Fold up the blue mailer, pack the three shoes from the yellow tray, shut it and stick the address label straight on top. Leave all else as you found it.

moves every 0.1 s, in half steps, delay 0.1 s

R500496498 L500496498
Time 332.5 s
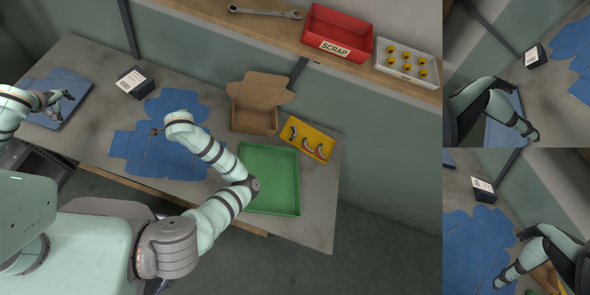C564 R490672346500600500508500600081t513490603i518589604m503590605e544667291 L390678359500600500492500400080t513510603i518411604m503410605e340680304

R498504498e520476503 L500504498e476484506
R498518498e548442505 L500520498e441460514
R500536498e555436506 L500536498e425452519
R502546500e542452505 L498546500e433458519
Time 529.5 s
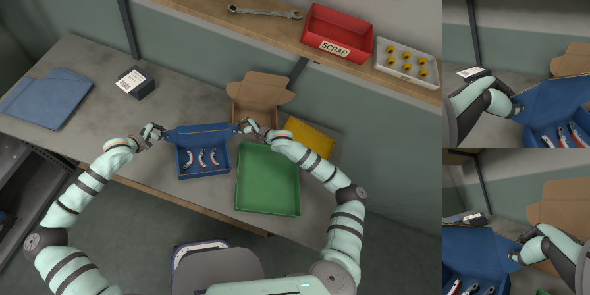C564 R542688355423564500500500600000t513534604i518544605m503544605e631662282 L476688346575564513517500401000t512465604i516455605m504455605e410667251

B499531475
B499539469
B499547463
B499553458
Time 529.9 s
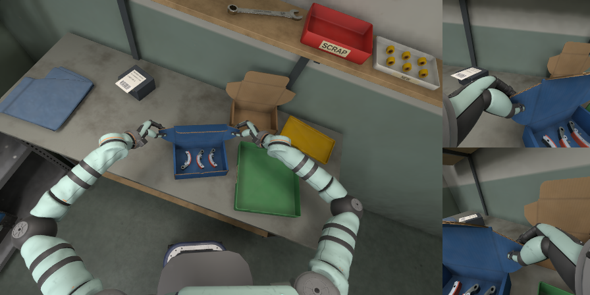C564 R539688351424564508511500599000t513534604i518544605m503544605e621662271 L472688348576564505507500400000t513465604i517456605m504455605e398667260

B499558454
B499563450
B499566447
B499568445
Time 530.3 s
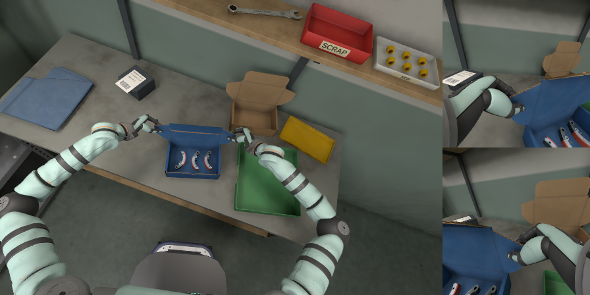C564 R536688346426564518524500597000t513534604i518544605m503544605e604662254 L468688352576564495493500400000t513465604i517456605m504455605e382667277

B499569445
B499570445
B500568446
B500565447
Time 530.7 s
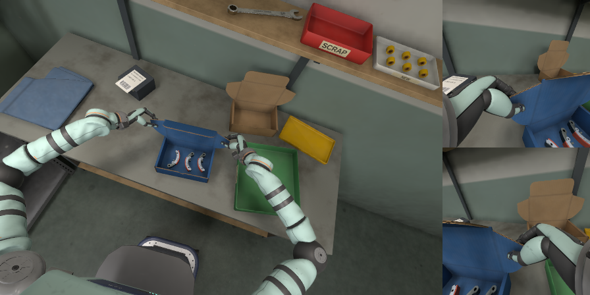C564 R529688340430565530540500592000t513534604i518544605m503544605e582662238 L464688358575564482477500403000t513465604i517456605m504455605e367667298

B499562450
B499558454
Rt502525488 B499552459
B499545464
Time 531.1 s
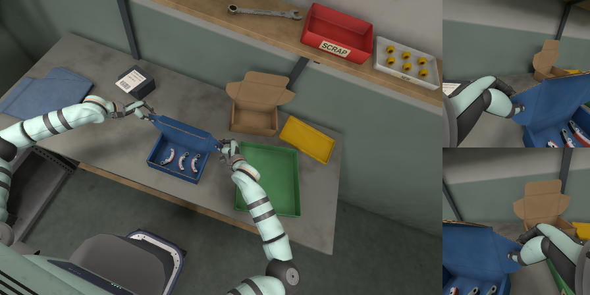C564 R523688337435565540552500585000t513534604i518544605m503544605e561662228 L461688364572564472463500407000t513465604i517456605m504455605e357667318

Li499515493 B499538469
L502496496500500500500 B499531475
B499522482
L502494496 B499513490
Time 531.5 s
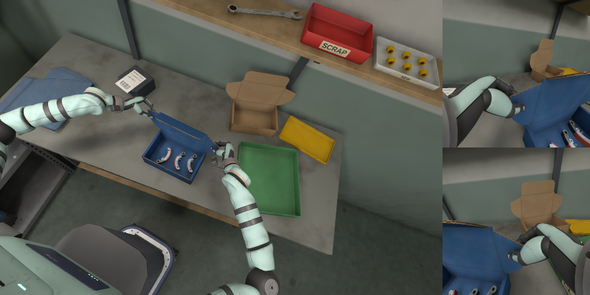C564 R520688335438565545559500581000t512534604i518544605m503544605e549662223 L460688367569564466456500410000t513465604i520456605m504455605e353667329

hold
hold
L502496496 B500500500
L500496496
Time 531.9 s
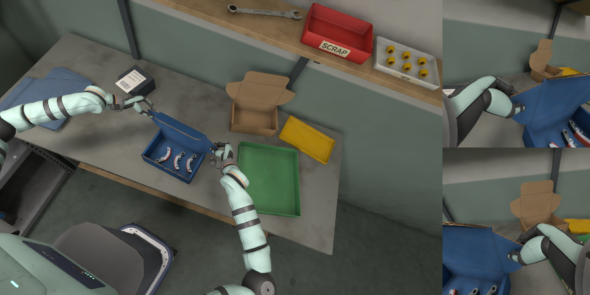C564 R521688335438564545559500580000t512534604i518543605m503544605e548662223 L461688367569564466455500411000t513465604i520456605m504455605e352667330

hold
Lt501486494i497508496m500505497
Lt500499500i500501500m500501500
Lt500501500i501499500m500499500
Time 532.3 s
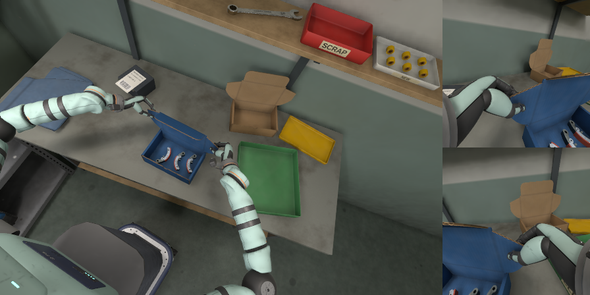C564 R520688335439565545559500580000t512534604i518544605m503544605e548662223 L461688367569564466455500410000t513467604i520455605m504454605e352667330

Lt500501500i501498500m500498500
Lt500501500m500498500
Lt500502500i500497500m500497500
Lt500507500i500494500m500494500
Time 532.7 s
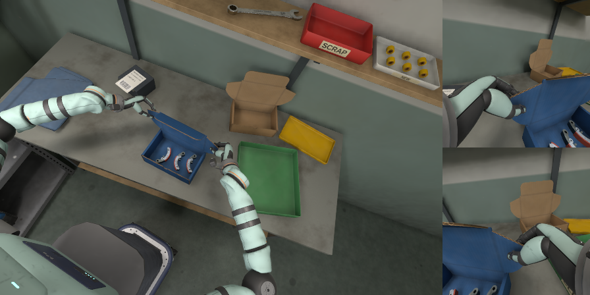C564 R520688335439565545559500580000t512534604i518544605m503544605e548662223 L460688367569564466455500411004t513469605i520452605m504452605e352667330

Li499494500m500494500
Li498495500
hold
hold
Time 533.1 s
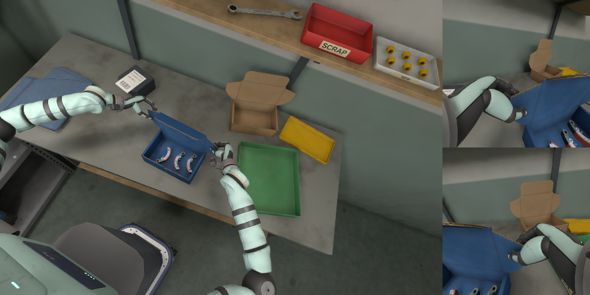C564 R520688335439565545559500580000t512534604i518544605m503544605e548662223 L461688367569564466455500411016t513475605i518446605m503446605e352667330

hold
L484498503502504504500t500505500i499496500m500495500
L451498511507510512500t500506500i499494500m500494500
L436498505511516517500
L448502478516522521500
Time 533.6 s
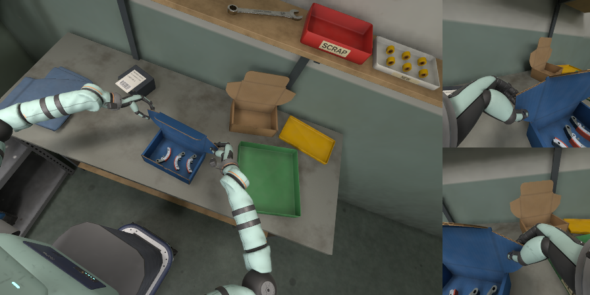C564 R520688335439564545559500580000t512534604i518544605m503544605e548662223 L454688369563569465451501413024t513479605i517442605m503442605e347664329

L473508456518524521500
L496510448517526519500
L520510448519526517500
L541512451519526515500
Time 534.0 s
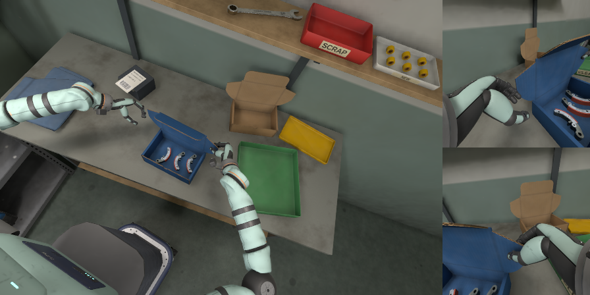C564 R520688335439565545559500580000t512534604i518543605m503544605e548662223 L450692358544583466434504425027t513481604i517440605m503440605e346661329

L551512450521526515500
L555510450521526515500
L555510450521526513500
L553512450521526513500
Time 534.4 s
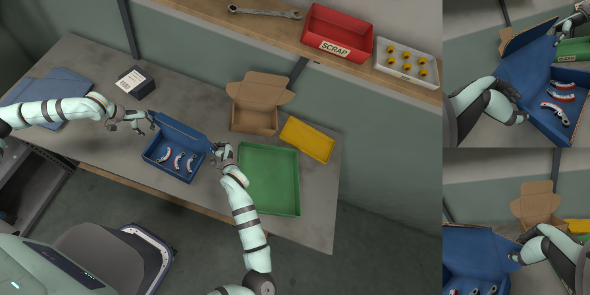C564 R520688335439565545559500580000t512534604i518543605m503544605e548662223 L460695349530591471421506439027t513481604i517440605m503440605e357663332

L555514452521526513500
L557514454523528508500
L559514456522528504500
L563516459520528501500
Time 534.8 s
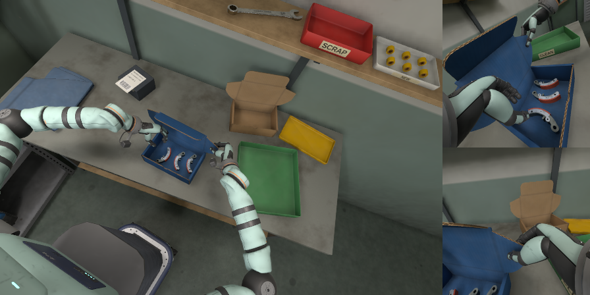C564 R520688335439565545559500580000t512534604i518544605m503544605e548662223 L473699339517597484409509460027t513481604i517440605m503440605e371665334

L565518459520530497500
L565516461520530497500
L563520461520528497500
L560526464520528497500
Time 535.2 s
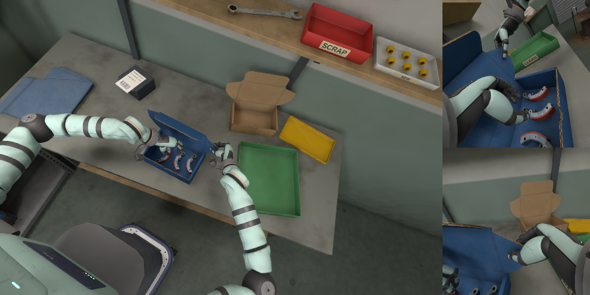C564 R520688335439565545559500580000t512534604i518543605m503544605e548662223 L486704332516598493403514480027t513481604i517440605m503440605e385669332

L552536468518526497500
L536554475514520497500
L519564483508512497500
L507556491
